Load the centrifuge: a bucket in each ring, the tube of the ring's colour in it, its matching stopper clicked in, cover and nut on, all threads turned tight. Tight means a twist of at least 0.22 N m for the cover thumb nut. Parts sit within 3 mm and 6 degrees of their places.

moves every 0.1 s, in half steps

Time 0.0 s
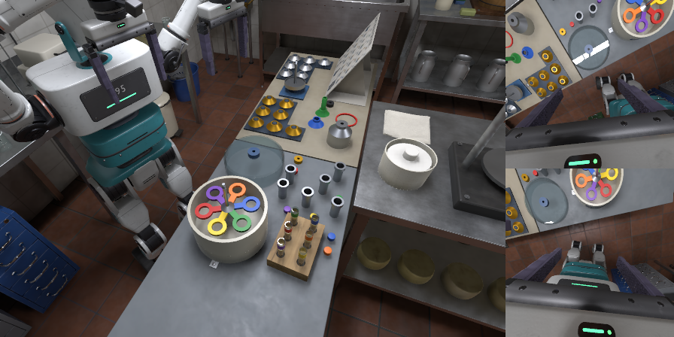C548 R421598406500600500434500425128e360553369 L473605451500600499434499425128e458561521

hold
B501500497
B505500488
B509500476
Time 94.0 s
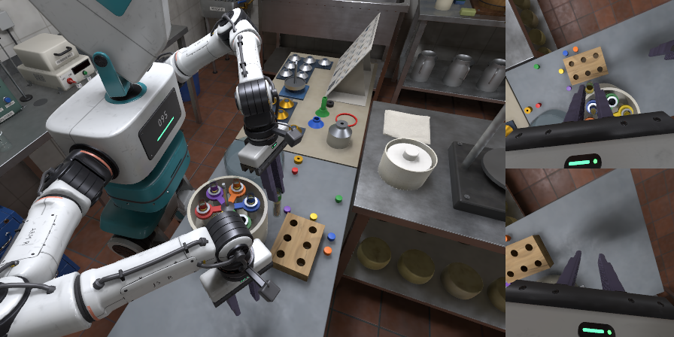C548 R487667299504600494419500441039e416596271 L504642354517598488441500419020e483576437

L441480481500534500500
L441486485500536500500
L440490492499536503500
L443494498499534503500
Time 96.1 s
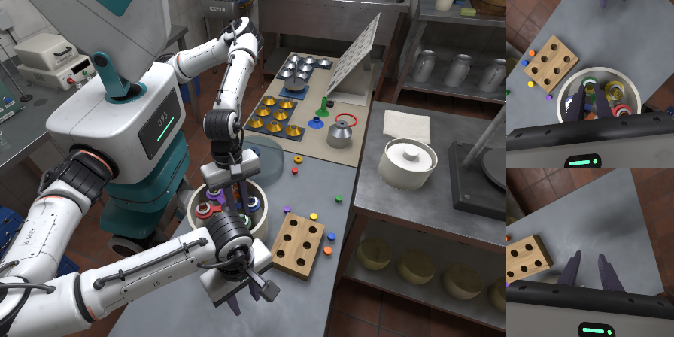C548 R487667299504600494419500441039e416596271 L483661351509598482411499454020e487581437

L500512500
hold
hold
L500502500500500500512
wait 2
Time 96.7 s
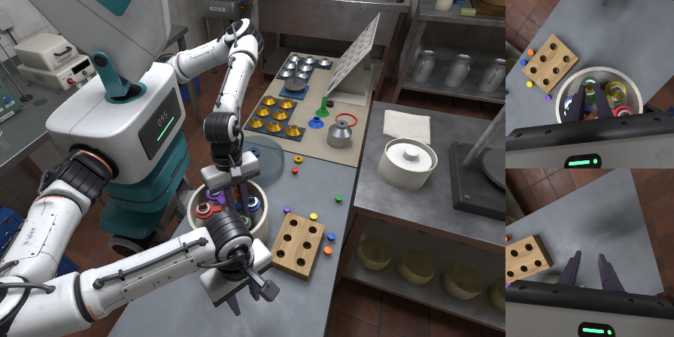C548 R487667299504600494419500441039e416596271 L483662351509598482411500454020e487582437

hold
hold
hold
hold
hold
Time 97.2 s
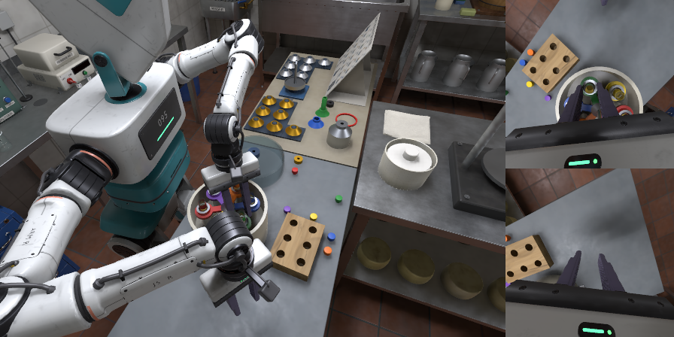C548 R487667299504600494419500441039e416596271 L483662351509598482411500454032e487582437

R510502511500496500500 L500482500
R522504520500492500500 L501464502500500500507
R537504533500490500500 L512450510500492500500
R548506543500488500500 L526446520500484500500
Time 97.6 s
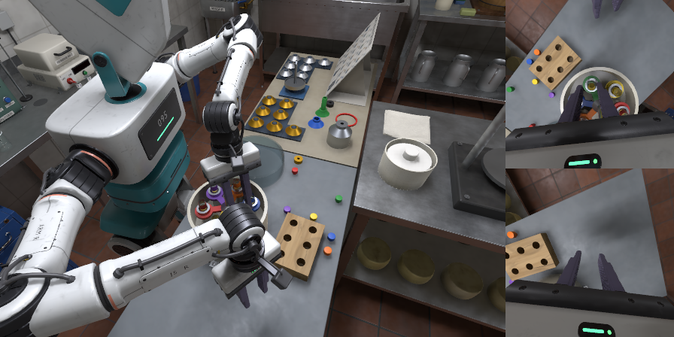C548 R493668304504600494423500436039e422594274 L484654353510598482413500450032e487580439

R552510550500486500500e558486531 L543460537500476500500e496476536
R556512553502486499500e560488535 L557478547500468500500e499482543
R557512552501486497500 L565490554500466500500e505492545
R557512552499486498500 L572498558500466500500e507498546
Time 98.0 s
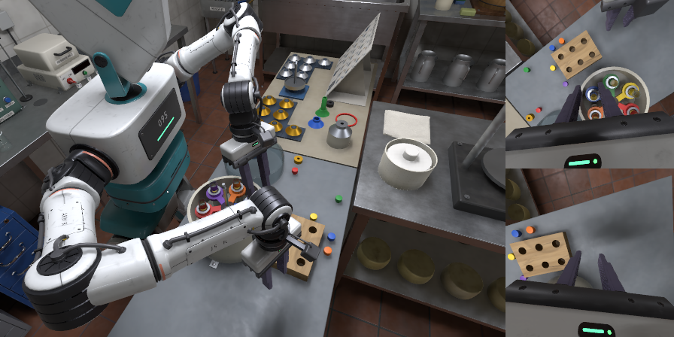C548 R506671316505600495431500428039e436592282 L497649363514598485427499431039e487576448

R557512552500486500500 L573506560500466500500e509500545
R557514552500488500500 L574510561502466499500e507502541
R557516550501488497500 L574512563502466499500e508508538
R557518550501486497500 L576516562500466500500e507510537
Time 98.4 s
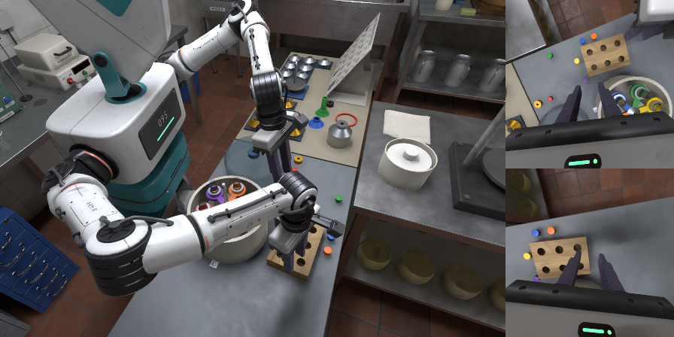C548 R518674327505600496438500421039e449593292 L514651377517598489448499415039e489577457

R557518552500486500500 L576520562500466500500
R556518553500488500500 L576520562502466499500
R557518550501488497500 L574522561502466499500
R556520548501486497500 L573526560500466500500
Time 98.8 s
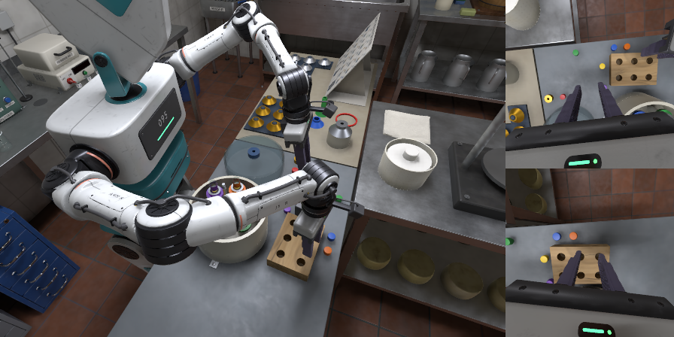C548 R531678339505600497447500415039e460598305 L531656391519598494472500404039e491580464

R555522551499486498500 L573528560500466500500e508516516
R555524551499488498500 L570530559502466499500
R555524546499488498500 L565530553501466497500
R550524542499486498500 L557530547501470497500
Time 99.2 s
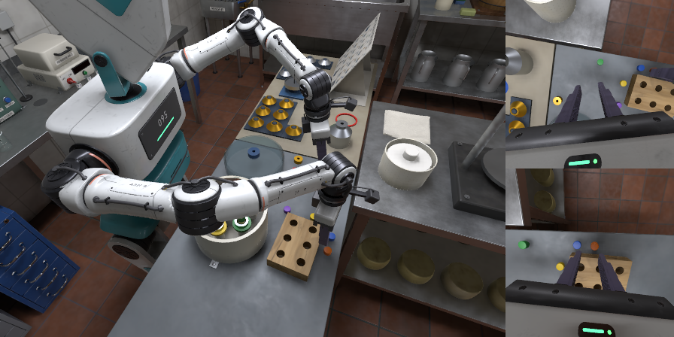C548 R543683350506600497456500410039e469606321 L546663404520598500498500400039e493585467

R540524536501488497500 L543526537500476500500
R530520525501492497500 L530520523500480500500
R518514513499494498500 L517514512
R507510505 L507508505501496497500
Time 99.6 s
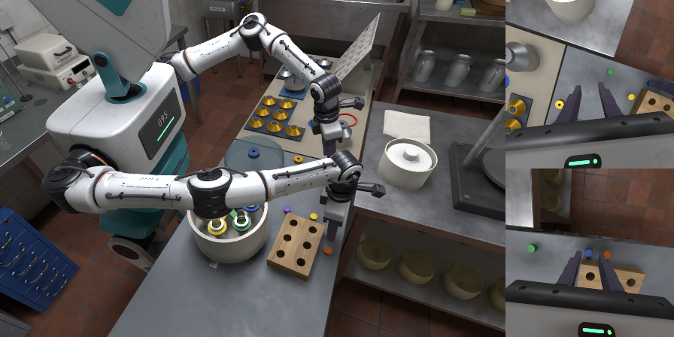C548 R548687355506600497461500408039e473613334 L552667408520598502510500400039e494589467

R503504501
L500500500500500500500
hold
hold
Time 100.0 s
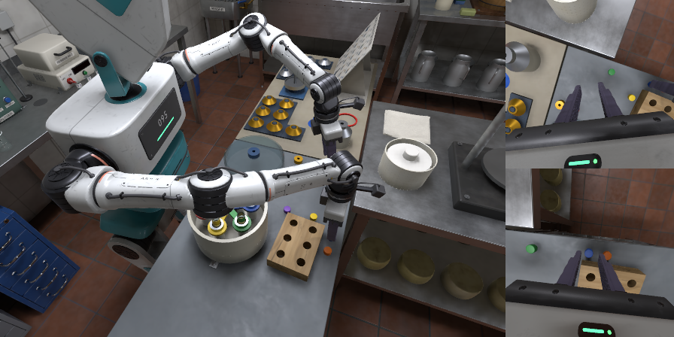C548 R549688355507600497461500408039e473613335 L552667409520598502511500401039e494589467

R501514502
R501530502
R501538502
R503536501
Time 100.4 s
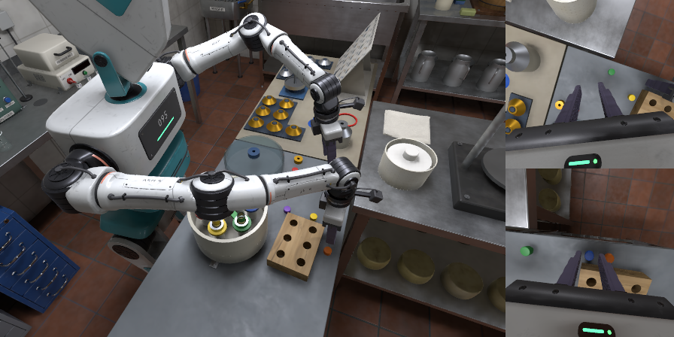C548 R549694355507600497461500408039e473616335 L552667409520598502510500401039e494589467

R501528502
R501514502
R500506500
hold
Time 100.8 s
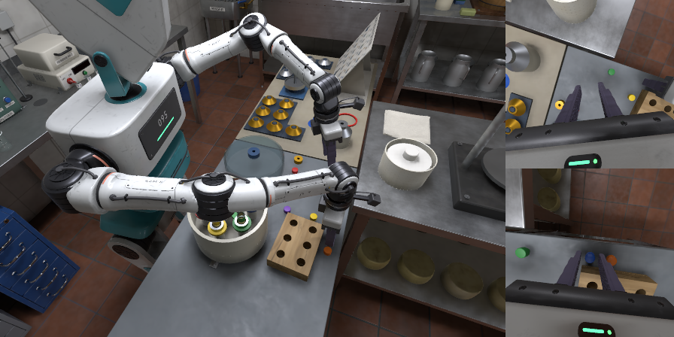C548 R549697355507600497461500408039e473619337 L552667409520598502510500401039e494589467

hold
hold
R500500500500500500470
hold
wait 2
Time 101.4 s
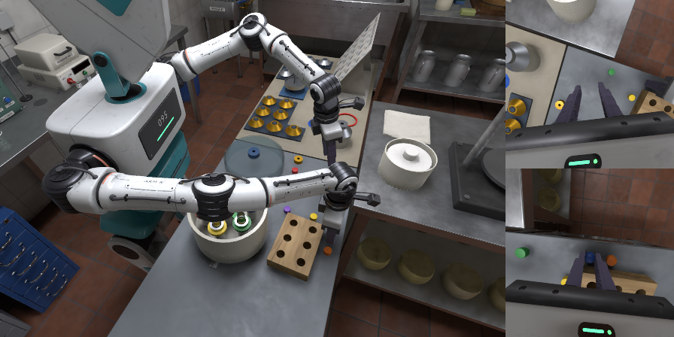C548 R549697355507600497461500408021e473619336 L552667409520598502510500401039e494589467

hold
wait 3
R500482500 L499500503
R500460500e499472498 L498498505e500500504
R499436498e498458496 L496496506500498500500e496490504
